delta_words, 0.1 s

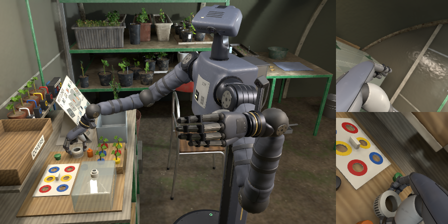R -457 787 1190, 0 100 0, -93 0 -37, 50, tips 15 13 124, 24 78 125, 7 78 125, -10 40 60, -21 40 54. L 47 298 576, -96 13 23, 27 36 89, 96, tips 15 12 123, 21 -106 124, 4 -106 125, -13 -107 122, -28 -104 102. Base. Camera 828, 0 43 90, 100 0 0

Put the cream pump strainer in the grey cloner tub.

R right 2 up 21 away 13 cw 1 close 15t501523496i499489498m500488497r500501497l500500498 L right 0 B500500500
